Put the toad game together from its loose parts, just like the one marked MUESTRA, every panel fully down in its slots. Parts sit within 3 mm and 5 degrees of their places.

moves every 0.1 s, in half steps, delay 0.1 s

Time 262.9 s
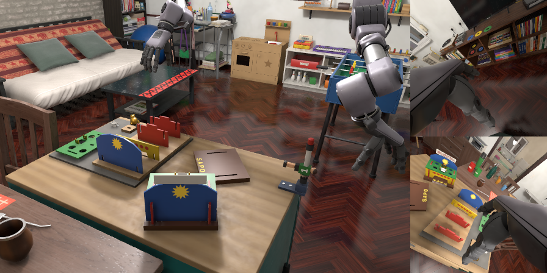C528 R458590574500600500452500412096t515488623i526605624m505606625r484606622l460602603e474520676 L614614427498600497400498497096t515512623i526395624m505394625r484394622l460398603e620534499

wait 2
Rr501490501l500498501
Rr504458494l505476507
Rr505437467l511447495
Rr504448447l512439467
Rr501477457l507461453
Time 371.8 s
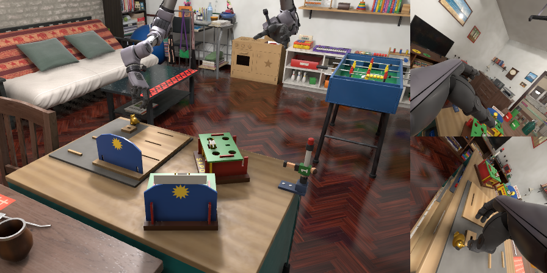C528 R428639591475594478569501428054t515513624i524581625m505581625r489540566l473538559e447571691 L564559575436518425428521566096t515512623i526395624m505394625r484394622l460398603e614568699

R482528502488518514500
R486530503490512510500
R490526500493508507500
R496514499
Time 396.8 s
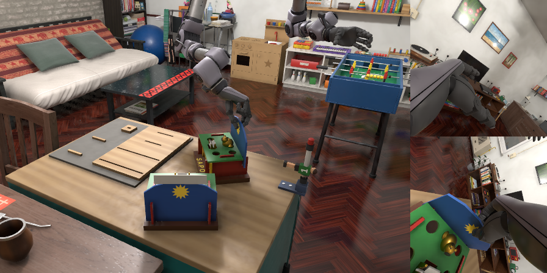C528 R533624509511587452598499521001t515538624i521555625m505554625r488543556l472540551e484572602 L639559560482518403405521522096t515512623i526395624m505394625r484394622l460398603e621568693

R500508500
R500508500
R500506500
hold
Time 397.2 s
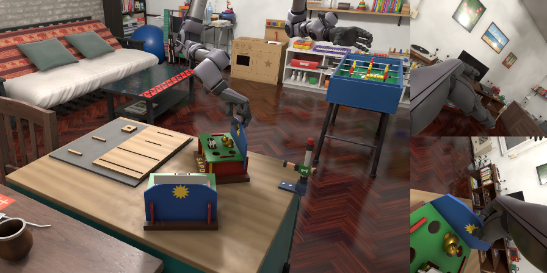C528 R533625510511587452598499522001t515538624i521555625m505554625r488543556l472540551e484572602 L639559560482518403405521522096t515512623i526395624m505394625r484394622l460398603e621568693

hold
hold
R500510500
R500520500
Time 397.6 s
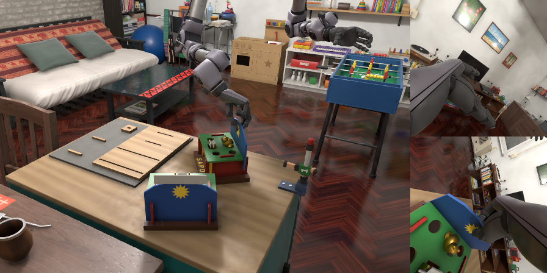C528 R533627509511587452598499522001t515538624i521555625m505554625r488543556l472540551e485573601 L639559560482518403405521522096t515512623i526395624m505394625r484394622l460398603e621568693

R502526501
R500528500
R500524500
R500516500t501510497i500494498m500495498
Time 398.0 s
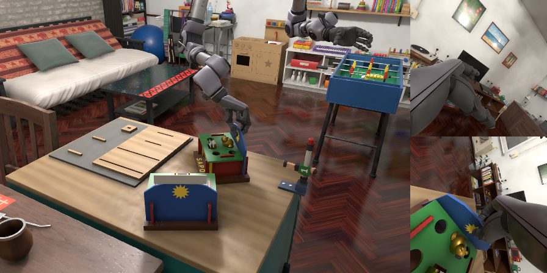C528 R533633510512587452598499522001t515538624i521555625m505554625r488543556l472540551e487573601 L639559560482518403405521522096t515512623i526395624m505394625r484394622l460398603e621568693

Rt500503499i500498499m500498499
Rt500499500i500501500m500501500
hold
Rt500499500i500501500m500501500
R500500500i500501500m500501500
Rt500497500i500503500m500503500
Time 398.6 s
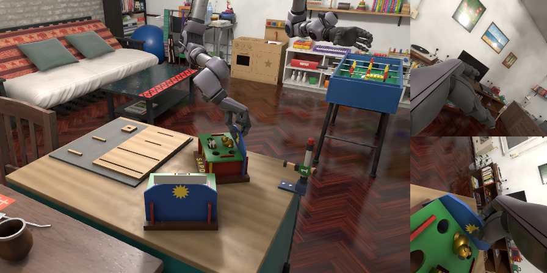C528 R533634510511587452598499522006t515536624i521557625m505556625r488543556l472540551e487573601 L639559560482518403405521522096t515512623i526395624m505394625r484394622l460398603e621568693

Rt500494500i501507500m500507500r500499503l500499502
Rm500507500r500498506l500499504
Rt500497500r500497507l500499504
Rr500499506l500499505
Rr500500504l500499504
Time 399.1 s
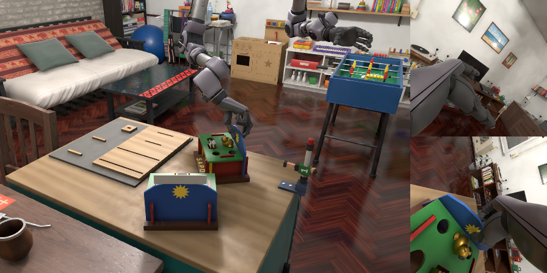C528 R533634510511587452598499522018t515530624i522563625m505563625r489540562l473539555e487573601 L639559560482518403405521522096t515512623i526395624m505394625r484394622l460398603e621568693

Rr500500503l500499504
hold
R500498500
hold
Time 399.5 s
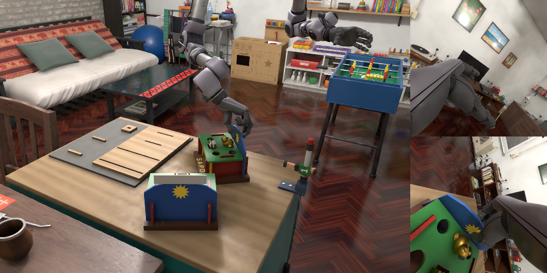C528 R533633510511587452598499522018t515530624i522563625m505563625r489540566l473538559e487573601 L639559560482518403405521522096t515512623i526395624m505394625r484394622l460398603e621568693

hold
hold
R500484500
R499466502t500498500i500502500m500502500
R497448508t500495500i500505500m500505500
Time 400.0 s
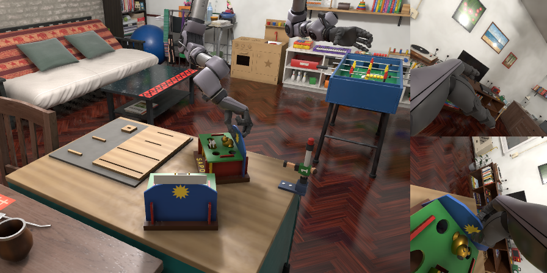C528 R533632510511587452598499522018t515530624i522563625m505563625r489540566l473538560e487573601 L639559560482518403405521522096t515512623i526395624m505394625r484394622l460398603e621568693

R496436517t500492500i501508500m500508500
R491438542t500490500i501510500m500510500
R485446565t500491500i501509500m500509500
R485460572
